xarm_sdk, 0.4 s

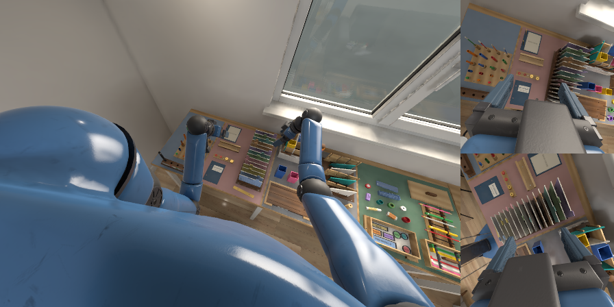R 664 4 1083, 6 37 -93, 99 -17 0, 94. L 509 299 1143, 57 0 -82, 13 -99 9, 94. Base. Camera 91 29 1755, 47 22 -86, 43 -90 0
right.set_servo_cartesian([663.8, 3.7, 1083.1, -179.9, -22.2, 80.4])
right.set_gripper_position(850)
left.set_servo_cartesian([509.3, 299.3, 1143.3, 174.0, -34.1, 10.7])
left.set_gripper_position(850)
base.move(0.0, 0.0, 0.0)

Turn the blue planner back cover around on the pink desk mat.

right.set_servo_cartesian([664.0, 3.9, 1082.9, -179.9, -22.1, 80.4])
left.set_servo_cartesian([509.7, 299.8, 1143.1, 173.9, -34.1, 10.7])
base.move(50.7, 67.3, 3.4)
